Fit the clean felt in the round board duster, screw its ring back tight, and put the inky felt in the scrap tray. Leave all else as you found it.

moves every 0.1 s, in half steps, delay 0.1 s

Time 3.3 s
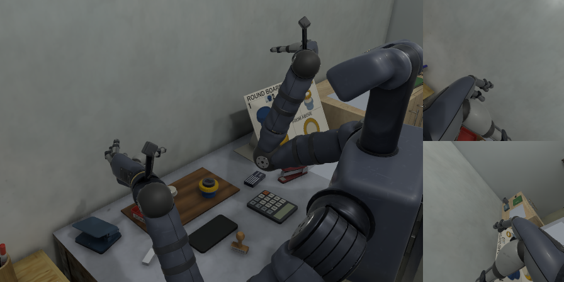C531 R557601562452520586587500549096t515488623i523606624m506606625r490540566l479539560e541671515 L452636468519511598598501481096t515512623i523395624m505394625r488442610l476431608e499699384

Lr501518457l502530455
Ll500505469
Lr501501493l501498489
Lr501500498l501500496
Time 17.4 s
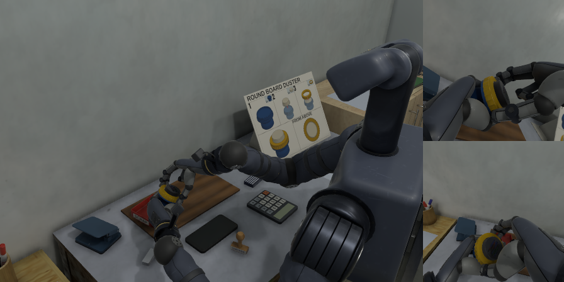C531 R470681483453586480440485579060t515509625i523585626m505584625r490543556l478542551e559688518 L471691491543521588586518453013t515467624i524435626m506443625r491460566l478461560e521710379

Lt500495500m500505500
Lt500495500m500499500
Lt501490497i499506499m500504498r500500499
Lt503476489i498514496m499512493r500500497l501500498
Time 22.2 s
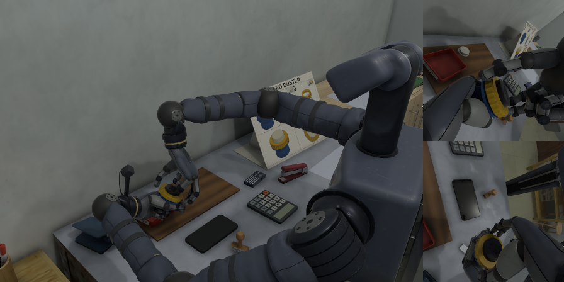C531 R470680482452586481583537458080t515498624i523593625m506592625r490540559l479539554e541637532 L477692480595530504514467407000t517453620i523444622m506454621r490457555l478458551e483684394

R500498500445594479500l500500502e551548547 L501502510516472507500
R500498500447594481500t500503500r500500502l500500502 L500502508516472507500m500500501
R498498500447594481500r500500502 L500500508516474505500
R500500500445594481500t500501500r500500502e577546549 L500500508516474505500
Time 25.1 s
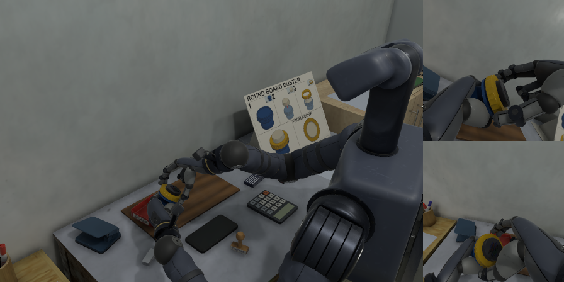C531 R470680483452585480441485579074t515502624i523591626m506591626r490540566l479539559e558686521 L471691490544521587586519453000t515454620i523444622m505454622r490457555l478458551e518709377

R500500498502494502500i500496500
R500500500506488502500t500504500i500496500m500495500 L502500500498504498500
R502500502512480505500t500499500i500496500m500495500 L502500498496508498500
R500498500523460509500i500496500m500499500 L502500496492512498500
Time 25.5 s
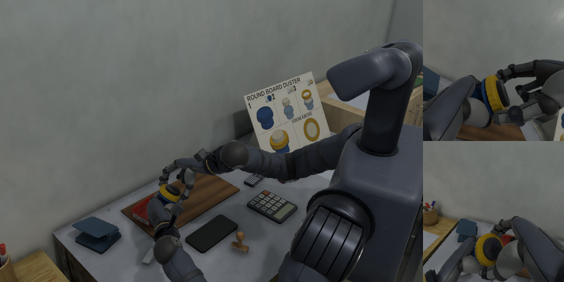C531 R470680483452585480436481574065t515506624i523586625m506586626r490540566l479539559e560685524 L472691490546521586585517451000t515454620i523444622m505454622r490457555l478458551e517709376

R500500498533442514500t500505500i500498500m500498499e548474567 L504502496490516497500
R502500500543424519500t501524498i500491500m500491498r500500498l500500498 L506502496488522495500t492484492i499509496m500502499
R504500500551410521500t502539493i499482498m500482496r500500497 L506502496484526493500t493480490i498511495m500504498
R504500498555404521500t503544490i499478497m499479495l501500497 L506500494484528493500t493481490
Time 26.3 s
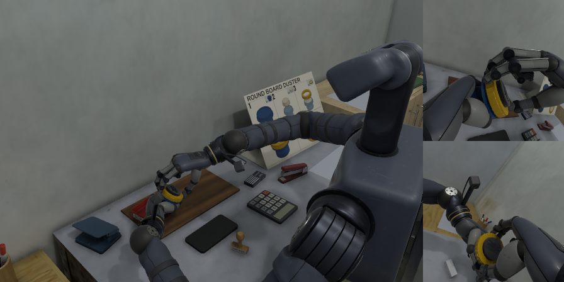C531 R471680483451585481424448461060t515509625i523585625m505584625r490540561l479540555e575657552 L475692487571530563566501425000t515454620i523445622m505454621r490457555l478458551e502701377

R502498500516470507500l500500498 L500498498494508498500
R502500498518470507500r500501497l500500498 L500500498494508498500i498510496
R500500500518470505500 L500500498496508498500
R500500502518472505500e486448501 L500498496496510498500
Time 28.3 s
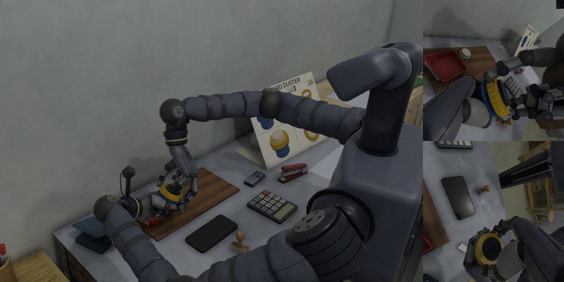C531 R471679483451585481587546484060t514509624i523584625m506584625r490543556l478542551e539631529 L477692479596528497508464407000t516453620i523445622m506454621r490457555l478458551e481680398

R500498502535438512500 L500498494490518495500t493479489m500504498
R500498500526458508500 L500498496492512498500t493480490i498510496
Lt494478489i498511496m499505498
R502498500502496500500 L500500498t493478488i498511495m499505498
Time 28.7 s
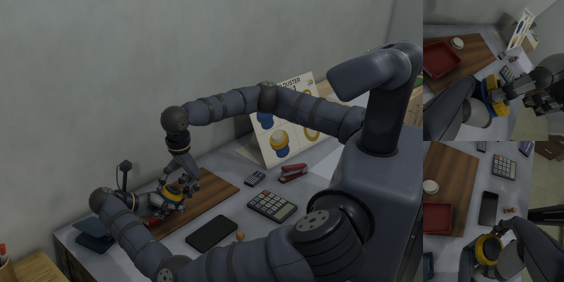C531 R471679483452586481580552529060t513508624i523584625m506584625r490543556l478542551e537628527 L477691478596524484495458410000t516453620i523445622m506454621r490457555l478458551e480676403

R502500500t506544489 Lt493479489
Li499511496
Rt504528496i499486499m500486498 Lt495478488m500505497
R500498500498504500500t500505500i500498500m500498500 Li498510496
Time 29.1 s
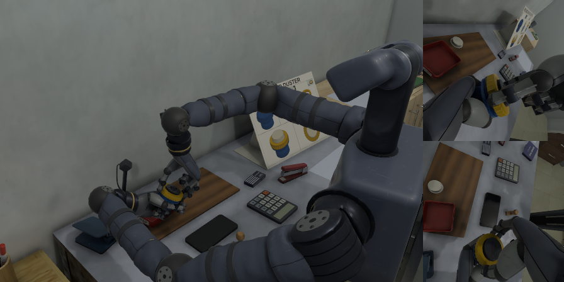C531 R471679483452586480580552531060t513508624i524584625m506583625r490543556l478542551e537628527 L477691478595524483495457410000t515453620i524445621m505455621r490457555l478458551e480676403

R500498500496510498500t500499500i500501500m500501500 L500500500502498502500
R500498500488522495500t500498500i500502500m500502500e504502504 L500500502504494502500
R502500500479538491500t501497500i500503500m500503500 L502502502508488502500
R500500500467560488500t501493500i500506500m500506500r500499502l500499501 L502502504512482505500t494484492i499508497m501503499
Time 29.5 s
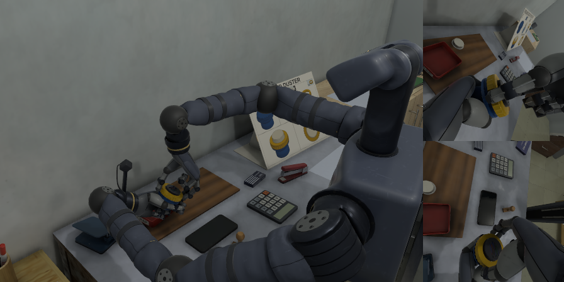C531 R471679483452586481585551513067t512505624i524587625m506587626r490543556l478542551e537629528 L477691478596526488499460408000t514453620i523446621m504455621r490457555l478458551e481678401

R500500498457576483500t502493500i500508500m500509500r500497503 L502502508512476505500t494489495i499505498m502500500
R500498498451586481500t502497500i500504500m500506500r500498506l500499504e530536534 L501502510514474505500
R502500498447592481500t502501500i499500500m500501500r500499504l501499503 L500502508516474507500i499505499m501500500
R502500500447594481500i500498500m500497500r500500503l501499506 L500500508516472507500
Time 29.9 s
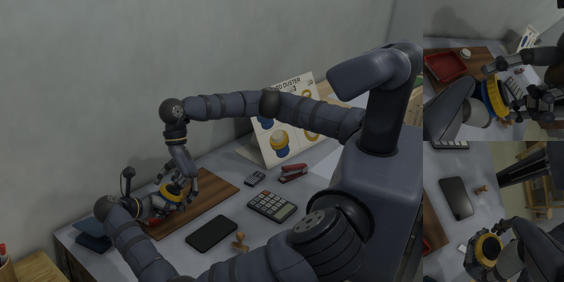C531 R471679482452586482581535452079t514500624i524593626m506594626r490540560l478540553e541635532 L477692481595530506516468406000t515453620i523444621m505454621r490457555l478458551e483683395

R502500500447594481500t501502500r500501504e557550549 L500500508516472505500m500500501
R500498498447594481500t500501500l500499504 L500500508516472505500e522528459
R500498498445594481500t500501500l500500502 L500500508516472507500e524526461
R500500500445594483500r500500502 L500500508516472507500
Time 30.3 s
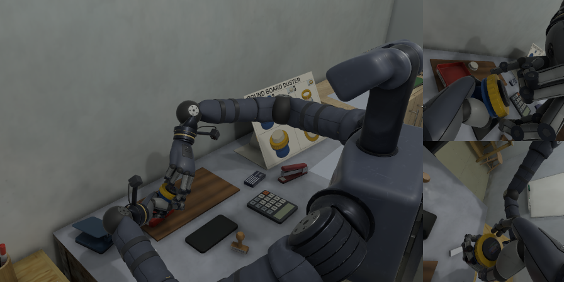C531 R470679482452586482519490402075t515502624i524591625m506592626r490541565l478539559e557647545 L476692484589533532539482410000t515454620i524444622m505454622r490457555l478458551e489691384

R502500500451586483500 L500500506514474505500
R502498498461568488500r500499501e552500529 L498500504510480505500
R500500498469556490500e535474524 L498500504508484504500
R500500500471552490500 L496500504508486502500
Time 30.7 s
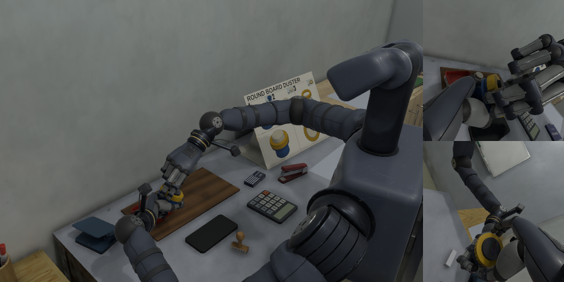C531 R470679483452586482464462415074t515502624i524591625m506591626r490540566l478539559e569648551 L476692486581533548554491416000t515454620i524444622m505454622r490457555l478458551e495696379

R502500498473546490500 L498500504508488502500
R502500498474540492500e516498507 L500498504508488504500
R502498498476540493500 L500498502508488502500
R502500498477540491500 L500498502506488502500
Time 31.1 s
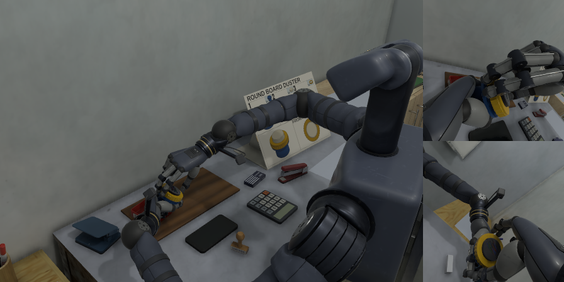C531 R471679482452586481437451440074t515502624i524591626m506591626r490540566l478539559e573647553 L475692487575531558561497421000t515454620i524444622m505454622r490457555l478458551e499699377

R500498500477540491500 L500500504506488502500i498507497
R498502500471552488500 L498498504508486504500
R498502500463570486500 L496500506512480505500
R500500502455584483500 L496498506514476505500
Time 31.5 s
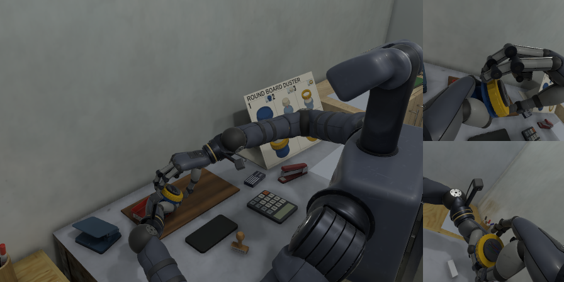C531 R471679482453586481418449473074t515502624i524591626m506591626r490540566l478539559e574660550 L474692488569530566569503427000t515454620i523445621m505454622r490457555l478458551e502701376

R500498502449590481500 L496498506514474507500
R500498502449592481500e447570417 L496496504514474507500
R500500500451588481500 L496498504514476505500
R500500498459574482500 L496500504512478505500
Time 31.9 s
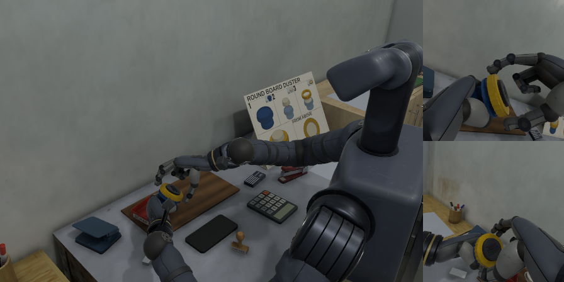C531 R471679483451585480423468555074t515502624i524591626m506591626r490540566l478539559e565683530 L472691490552524582582514444000t515454620i523445621m505454622r490457555l478458551e512707374

R500502498469556484500 L496500504510484505500
R500502498482536491500 L498498502506490502500
R500502498492516496500
hold
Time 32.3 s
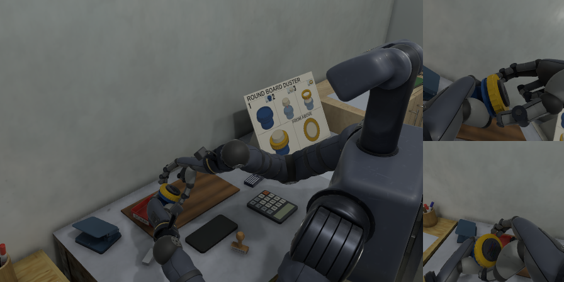C531 R471679483451585480441485579074t515502624i524591626m506591626r490540566l478539559e558687520 L471691490544521587586518452000t515454620i523445621m505454622r490457555l478458551e517708375

hold
R500500500502496500500t500505500i500495500m500495500
R500500500504494500500e501492512
R500498500508488502500t500505500m500495500 L502500500498504500500
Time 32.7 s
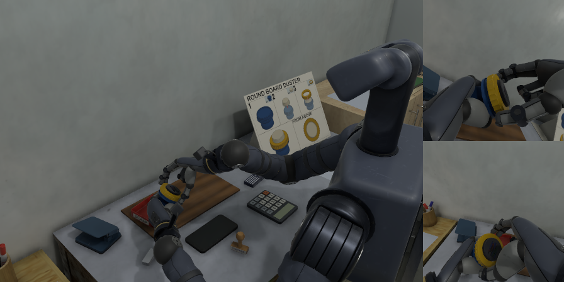C531 R471679483452585480439484578068t515505624i524588625m506588626r490540566l478539559e558686521 L471691490544521587586518452000t515454620i523445621m505454622r490457555l478458551e517709375

R500498500514478505500t500500501i500495500m500495500 L502500498496508500500
R500500500525458510500t500499500m500495500 L502500496492512498500
R502500500535440514500i500495500m500500499 L504500496490516495500
R502500498545422519500t500509500i500498500m500497499e561458584 L506502496488522495500t492487494i499507497m500501499
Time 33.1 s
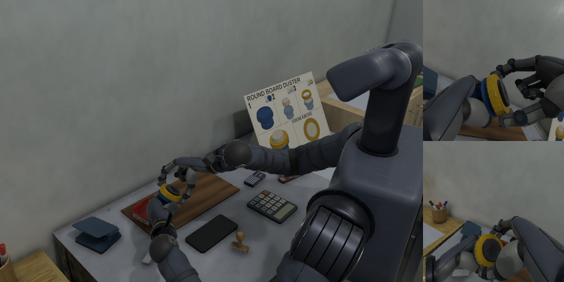C531 R471679483452586481421467552066t515504624i524584625m506584626r490540566l478539559e565683530 L472692490552524582582514444000t515454620i523445621m505454622r490457555l478458551e512707374

R502500498551408521500t501527498i499490499m500490498r500500498l501500498 L506502496486528493500
R502500500555404521500t502542493i498482498m500481496r500500497 L504500494484528493500t493483492i498509497m500503498
R502500498551408521500t502543490i498479497m500479495r500500497l501500497 L504500494484526495500t492489495i498505499m500501500
R502498500537430516500t502543489i498477496m500477494r500500497 L502500494488520495500
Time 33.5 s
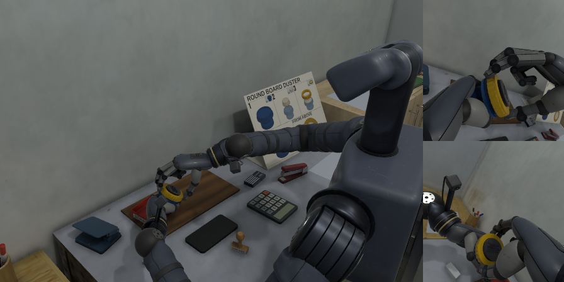C531 R471679482452586483415449485061t516508625i524584625m506584625r490540564l479539557e573672544 L474692488566529569571504430000t515453620i523445621m505454621r490457555l478458551e505703375

R502498502525452511500r500500497l501500498 L502498494492514498500t492487494i498508497
R502498500520462507500m499476494r500500497l500500498e493418524 L502500496492512498500t493488495i499508497
R500498500518466507500r500500497l500500498 L500500498494510498500
R500498502520466507500 L500500496494510498500i499507498
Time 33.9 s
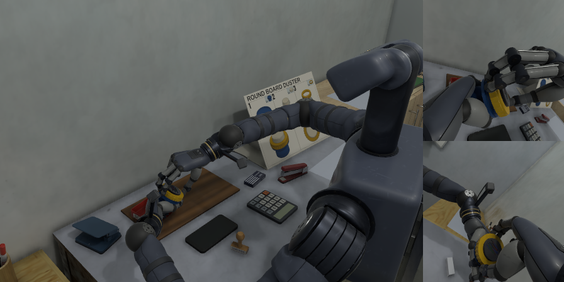C531 R471679482451585482432450446060t515508625i524583625m506584625r490540560l479540555e574653553 L475692487574531559563498422000t515454620i523445622m505454621r490457555l478458551e500700376

R500498502520466507500r500501497l500501498e486450503 L502500496494510498500t492487494
R500498502520466507500e490502495 L500500496494510498500
R500500502520466507500 L502500496494510498500t493483491i498510496m500503498
R500498502522464507500r500501499l500501499 L502500496494510498500t494480489i497512495m500505497
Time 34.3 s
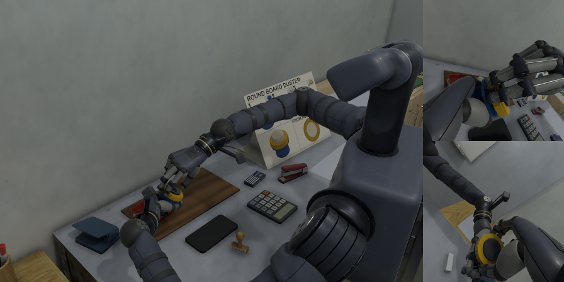C531 R471679483451585482455457422060t516508625i524583625m505584625r490541557l479541552e571645553 L475692486579532552556493418000t515453620i524444622m505454621r490457555l478458551e496697378

R502498500522464507500 L502500496494512498500t495478488i497512495m500506497
R502498500523460509500 L500500496494512498500t495479489m500506497
R500500500535438512500t501543489r499501499l500501499 L502502494492518498500i498512495
R500498500549416517500e436490466 L502502492488524495500m501506496
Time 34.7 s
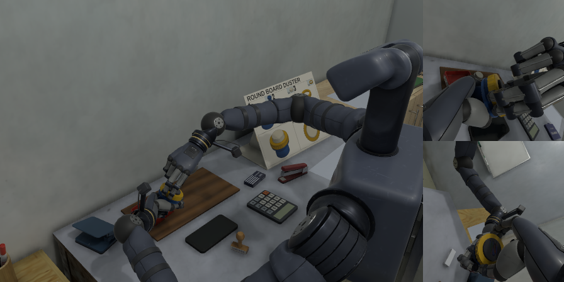C531 R471679483451585482488473404060t516508625i524583625m505584625r490541557l478542551e565649549 L476692485585533541547487413000t514453620i523445621m503456621r490457555l478458551e492694381

R500498500555406519500 L501500490486526493500t495482491i498511496
R500496500555404519500e421456453 L503498490484528493500t495480490
R500496500555404519500 L503498490484528493500t495478488m500505497
R500496500555404519500 L502498492486528495500i497512495m500504498
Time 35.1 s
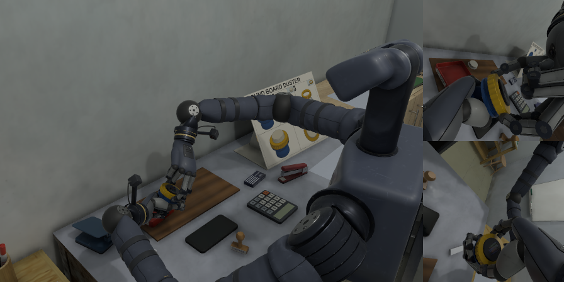C531 R471679483450585481556515419060t516508625i524583625m505584625r490542556l478542551e549641540 L477692482593531519527474407000t515453620i523445621m505455621r490457555l478458551e486687388

R502498500557404519500e443448449 L502498492486528495500
R500496500557404519500 L500498492484528493500t494481491i498511496
R500496500553406517500t500543489m501477494r500501500e464448458 L500498492484528495500t492487494i499508497m501500500
R500498500549414517500 L500498492486526495500t493484492i499510496m500502499
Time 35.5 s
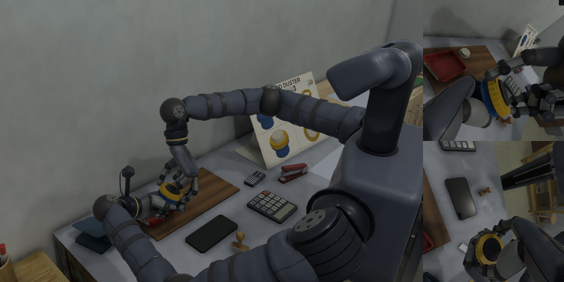C531 R471679483451585480587547487060t515508624i524583625m506584625r490542556l478542551e539630530 L477692479596528496506463407000t515453620i523445622m505455621r490457555l478458551e481680397

R500498500541432514500 L500496496490520495500t494480489i498511495m500503498
R502498500529452510500 L500498498492514498500t494478488i498512495m500504498
R504496500516474505500 L500498498t493482491i498509497m500503499
R504492500 L500498498498502500500t493483491i498508497
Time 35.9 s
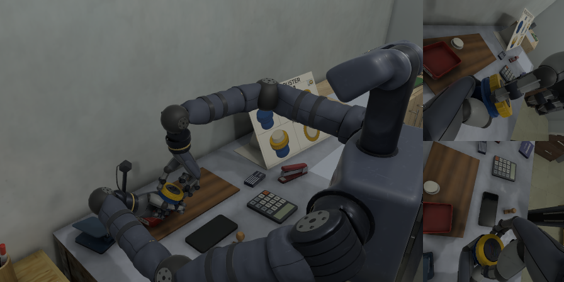C531 R471678483452586481580552531060t512508624i524583625m507584625r490543556l478542551e537626527 L477691478596525484495458409000t515453620i524446621m505455621r490457555l478458551e480676403

Rt505544489i498479497 Lt492489495i498505499m500499501
hold
Rt506544489 Li498506498
hold
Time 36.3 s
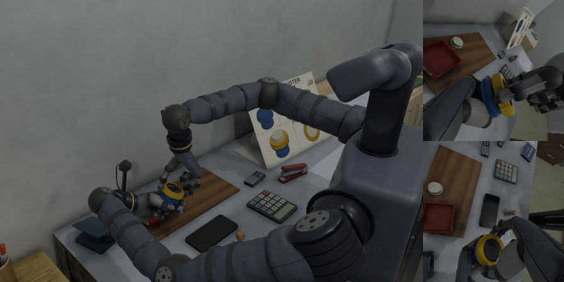C531 R471677483452586481580551531060t513508624i525583625m507584625r490543556l478542551e537625527 L477691478596524483495458410000t515454620i524444622m505454621r490457555l478458551e480676403

R502500500
R502498502
R506492506500502500500t506544489
R513480517494512498500
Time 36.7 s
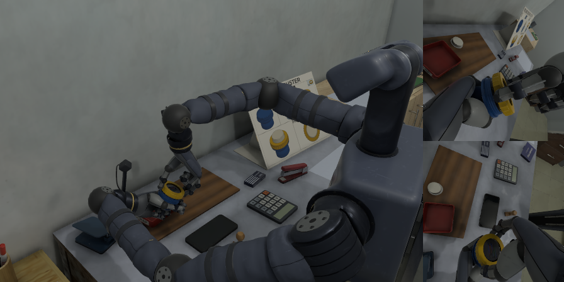C531 R472677483452586481580551530060t514508624i525583625m507584625r490543556l478542551e538625528 L477691478596524483495458410000t515454620i523445622m505454621r490457555l478458551e480676403

R522472529484528495500
R525476546471554490500e539504546 L502500502
R525486560461574484500
R520500563459584480500
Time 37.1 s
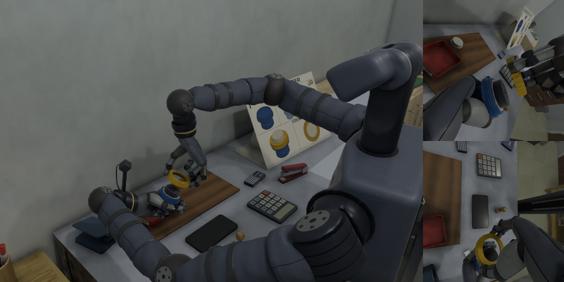C531 R476672491451585482587549497060t516508624i525583625m507584625r490543556l478542551e543625534 L477691478596524484495458409000t515454620i523445622m505454621r490457555l478458551e480675403

R517516559461588478500
R513532551465588476500e550538541 L500500498504494498500
R509544547469588474500e548538535 L500500498508486494500
R508552543472588472500e548538531 L502502498513474489500
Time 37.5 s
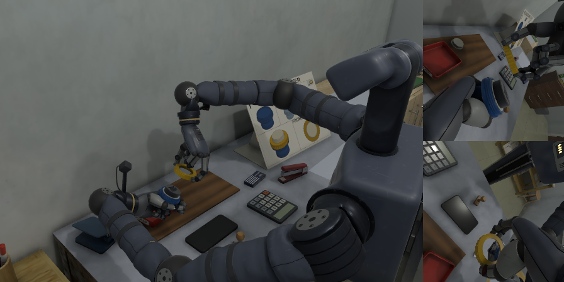C531 R480679505458590490563521425060t516508624i525583625m507584625r490543556l478542551e556635546 L477691478597523489499460408000t515454620i523445622m505454621r490457555l478458551e481678400

R506556540474586472500 L502502498515466485500
R506564542477584475500 L504504498519458483500t492487494i498508497m501501500
R508570543483582475500 L506504500523452481500t492488494i498507497m501500500
R508576543489578475500e545524519 L508504500525450479500t492485493i498509497m500501500
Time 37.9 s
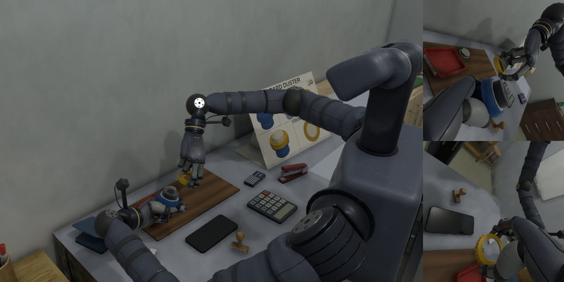C531 R482693515474596496506498400060t516508624i525583625m507584625r490543556l478542551e566644551 L478692479597510521523472407000t516454620i523445622m506454621r490457555l478458551e489691387

R506582542493574478500e537520514 L508504498525450477500t493481491i498511496m500502499
R506588542495572478500e531522510 L506504498523454479500t494478488i498513494m500505497
R506590540497568478500e524518505 L506504500519460483500
R506588534499556482500 L508504502515466485500t493481490i497510496m500503499
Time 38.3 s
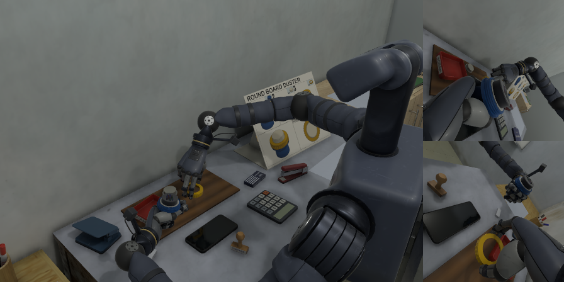C531 R484712524492600502452498412060t516508624i525583625m507584625r490543556l478542551e573648553 L479692481584491553551482416000t517454620i525446621m507454621r490457555l478458551e506704377

R504582526501542486500 L508504502513472489500t491484492i497506498m499499501
R501568514502524492500 L506504500511480491500t491488495i497504499m499497502
R500550504502510498500 L502502500508486492500i498506498m500498502
R500526500 L502500500504492496500m500499501
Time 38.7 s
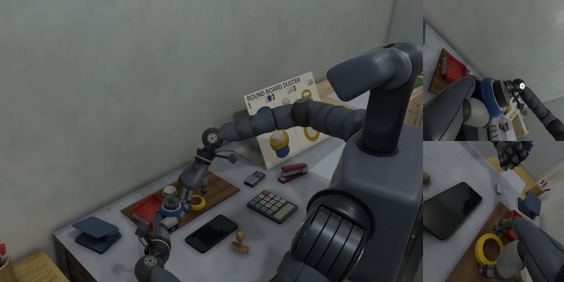C531 R484727528499600503435502424060t516508624i525583625m507584625r490543556l478542551e573654552 L479692481573480565563484424000t515454620i523445622m505454622r490457555l478458551e516708376

R500508502
hold
hold
Rt502534494i498484498m499483496
Rt501512500i499495500m500494500
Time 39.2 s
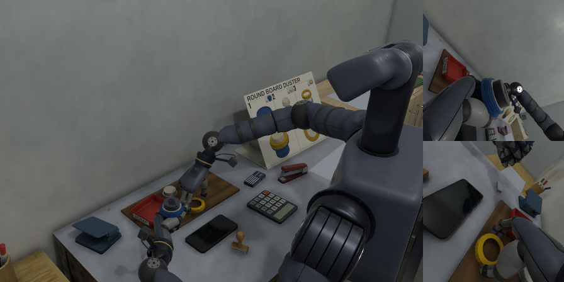C531 R484727528499600503435501424060t516508624i525583625m507584625r490543556l478542551e573654552 L479692481572479566564484425000t515454620i523445622m505454622r490457555l478458551e517709375

Rt500499500i500501500m500501500
Rt500498500i500502500m500502500
Rt500498500i500504500m500504500
Rt500498500i500505500m500504500
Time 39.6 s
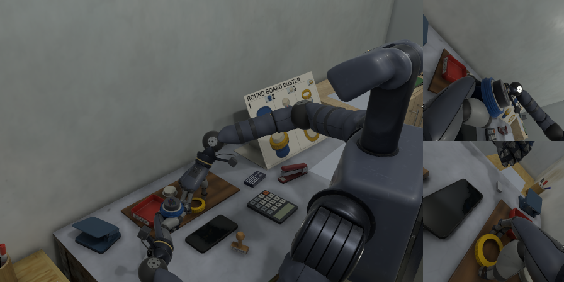C531 R484727528498600503435501424066t516504624i525584625m507585625r490543556l478542551e573654552 L479692481572479566564484425000t515454620i523445622m505454622r490457555l478458551e517709375

Rt500493499i499512500m500511500r500499502l501498503
Rt500495500i498513500m500512500r500498506l501497504
Rt499498500i498513500m499511500r500499504l500499504
Rt499502500r500499503l500499502 Lm501500500
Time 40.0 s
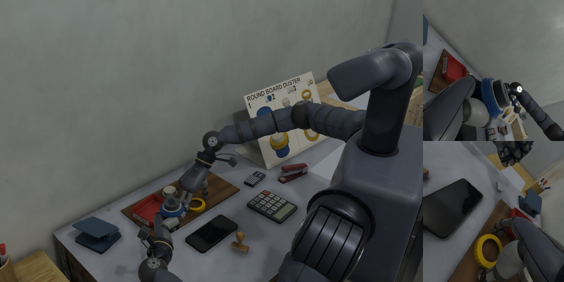C531 R484727528498600503435501424082t516498624i524595625m507594625r490541560l479540554e573654552 L479692481572479566564484425000t515454620i523445622m505454622r490457555l478458551e517709375

R502502498i500497500r500500502l500500502
Ri501494500
Ri501494500r500500502l501500502
R500496500m500502500r500500502
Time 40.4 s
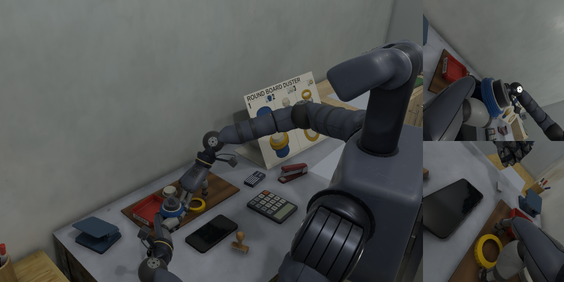C531 R484727528498600503434501424080t515501624i524594625m506598625r490541562l478540556e573654552 L479692481572479566564484425000t516454620i523445622m506454622r490457555l478458551e517709375

R500488498500500498500i500499500m500501500r500500502l500500502
R498462494496506500500m500497500r500500502l500500502
R499434488490514501500m500494500e517468515
R498416474478530503500m500494500r500500501e527464520
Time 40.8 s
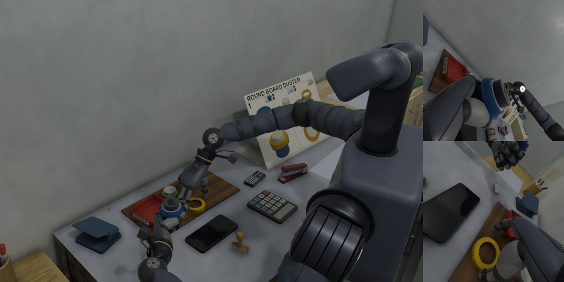C531 R484722527499600501432500427079t515501624i524592625m506598625r490541565l478539559e574653552 L479692481572479566564484425000t516454620i523445622m506454622r490457555l478458551e517709375

R494412462468544502500e539466520
R493414455462552504500
R493418453460556504500
R495428456460552502500 L500500500
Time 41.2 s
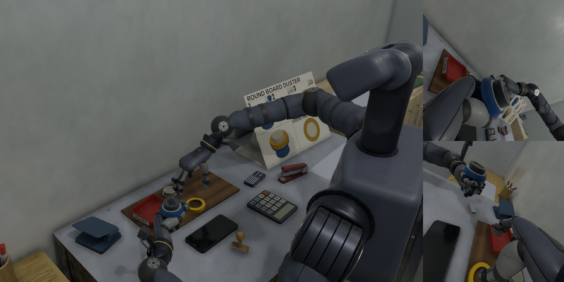C531 R482703518492597478412483456077t515501624i524592625m506593625r490541565l478539559e581645557 L479692481572479566564484425000t516454620i523445622m506454622r490457555l478458551e517709375

R494436460464548502500e518452509
R494444464470542502500e510442507
R498452468474536502500e512460505
R500458468474532502500e514494503 Le500502498
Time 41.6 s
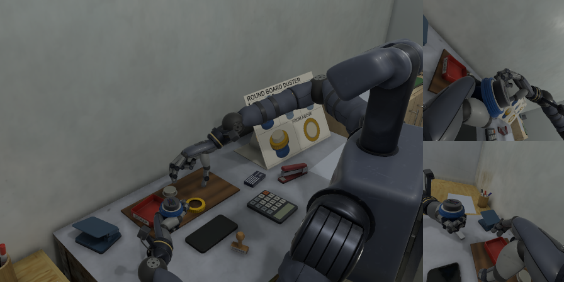C531 R481689509480589460403475493077t515501624i524592625m506593625r490541565l478539559e586635559 L479692481572479566564484425000t516454620i523445622m506454622r490457555l478458551e517708375

R498460470474532500500e514532501
R494456462472536500500e510566497
R493452450468544502500e501584490
R490454435468548504500
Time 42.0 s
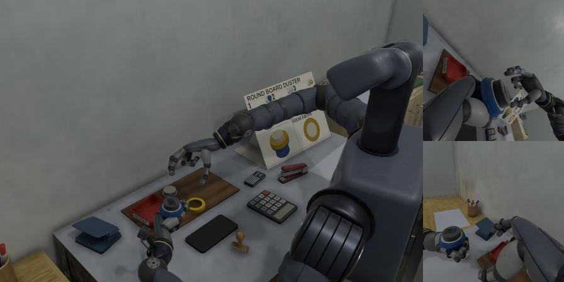C531 R479678498464578448407476528077t515501624i524592625m506593625r490541565l478539559e588645558 L479692482572479566564484425000t516454620i523445622m506454622r490457555l478458551e517709375

R487466421468548504500
R485482417470542504500
R486496425478532503500
R491502445486520501500e448538465
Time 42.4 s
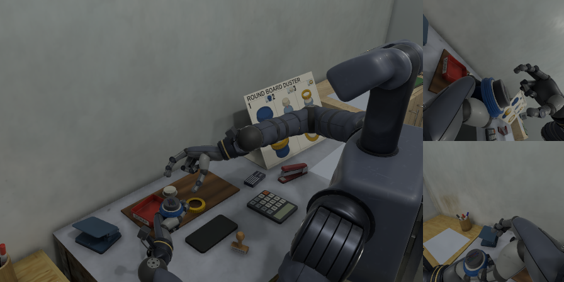C531 R476673482446565447421484560077t515501624i524592625m506593625r490541565l478539559e576662550 L479692481572479566564484425000t516454620i523445622m506454622r490457555l478458551e517709375

R498502472
hold
hold
R500500500500500500500
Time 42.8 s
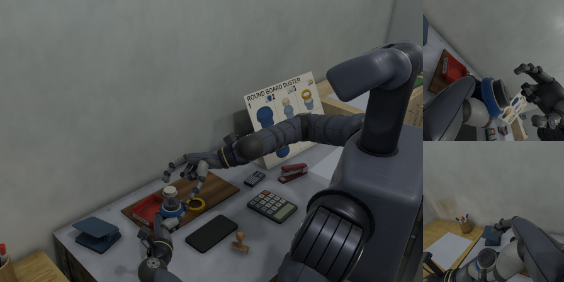C531 R476673479444564447424485563077t515501624i524592625m506593625r490541565l478539559e573664548 L479692481572479566564484425000t516454620i523445622m506454622r490457555l478458551e517709375

hold
R500500500
R498506498t500507500i500494500m500495500
R492516494
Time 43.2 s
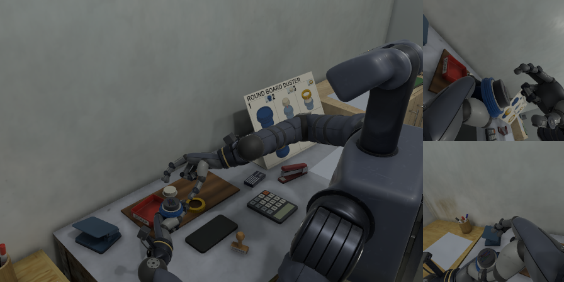C531 R475673478444564447424485563074t515502624i524591625m506592625r490541565l478539559e573664548 L479692481572479566564484425000t516454620i523445622m506454622r490457555l478458551e517709375

R487526487502500500500i500494500m500495500
R483532483t500505500i500495500m501495500
R483534483t500504500i500498500m500498500
R487528485t501514500i499493500m500494500r500500499l501500499
